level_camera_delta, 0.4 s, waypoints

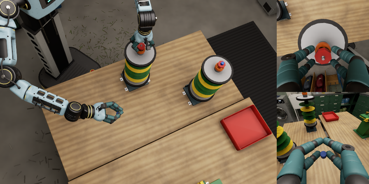R 7 1227 373, 89 44 15, 16 0 -99, 0, tips 19 -6 130, 19 7 130, -19 15 131, -19 -13 131. L 111 1163 702, 0 100 0, -97 0 -23, 36, tips 18 26 131, 19 -26 131, -19 -27 131, -19 26 131. Base. Camera 1589, 8 93 36, 100 -8 0

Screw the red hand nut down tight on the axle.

R500500500500500500500t500502500i500497499m500493498r500506498 L500500500499393500485t500489500i500512500m500511500r500489500 B500500500
